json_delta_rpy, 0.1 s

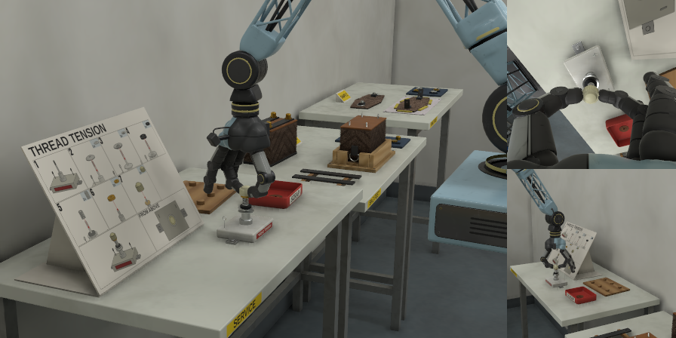R 634 5 91, 0 -1 -100, 92 -39 0, 23, tips 0 -26 157, 30 98 175, 0 20 160, -30 95 176. Camera -93 1389 578, 44 -86 -27, -89 -46 0

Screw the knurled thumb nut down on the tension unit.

{"arm": {"position": {"x": 0.0, "y": -0.3, "z": -0.3}, "rotation": {"roll": -0.2, "pitch": -0.1, "yaw": -11.2}, "grip": 0.05}}
